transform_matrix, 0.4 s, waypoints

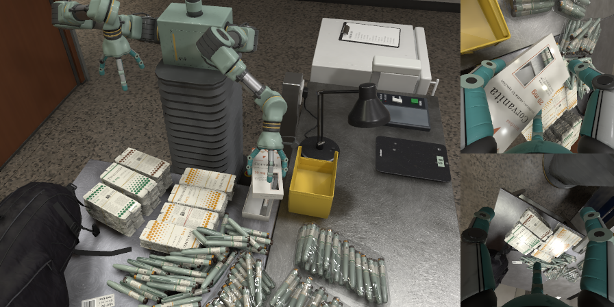R 428 -142 1192, 0 0 -100, 0 100 0, 142, tips 0 -82 147, 71 41 147, -71 41 147. L 572 416 957, 57 6 -82, 79 24 56, 112, tips 0 64 147, 56 -32 146, -56 -32 146. Camera 1561 576 1995, -70 -21 -68, -25 97 -3
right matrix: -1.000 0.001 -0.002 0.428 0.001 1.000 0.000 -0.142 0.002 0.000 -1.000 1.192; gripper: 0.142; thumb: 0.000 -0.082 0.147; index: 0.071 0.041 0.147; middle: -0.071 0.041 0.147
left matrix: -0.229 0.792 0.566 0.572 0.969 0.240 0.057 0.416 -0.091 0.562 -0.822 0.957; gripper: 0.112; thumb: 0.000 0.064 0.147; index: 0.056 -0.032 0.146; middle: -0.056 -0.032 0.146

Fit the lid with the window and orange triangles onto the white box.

right matrix: -1.000 0.001 -0.001 0.429 0.001 1.000 0.000 -0.141 0.001 0.000 -1.000 1.192
left matrix: -0.020 0.833 0.553 0.573 0.990 0.093 -0.104 0.403 -0.138 0.545 -0.827 0.883; gripper: 0.098; thumb: 0.000 0.064 0.146; index: 0.032 -0.028 0.146; middle: -0.032 -0.028 0.146
